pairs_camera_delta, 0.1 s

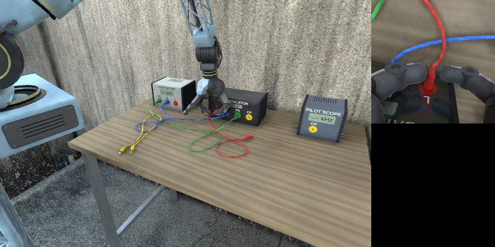R 124 -43 1047, 13 86 49, -90 -10 41, 16, tips 0 -21 158, 30 123 158, 0 19 160, -30 122 160. Camera 489, -5 -89 -46

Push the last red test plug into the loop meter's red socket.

position x=+0 y=+1 z=+0 grip=+3 thumb thumb_x=+0 thumb_y=-1 thumb_z=+0 index index_x=+0 index_y=+2 index_z=-2 middle middle_x=+0 middle_y=+1 middle_z=+0 ring ring_x=+0 ring_y=+2 ring_z=-2
